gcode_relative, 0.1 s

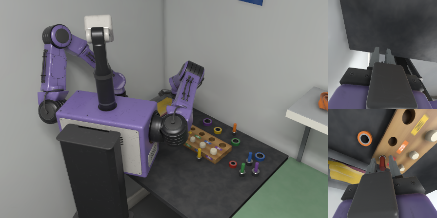R 591 -126 62, 0 0 -100, -98 -20 0, 36. L 361 100 168, 0 0 -100, -48 -88 0, 20. Base. Camera -874 -492 1159, 79 24 -57, 28 -96 -2

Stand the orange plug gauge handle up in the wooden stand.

T1 G91 G1 X0.0 Y-0.1 Z7.0
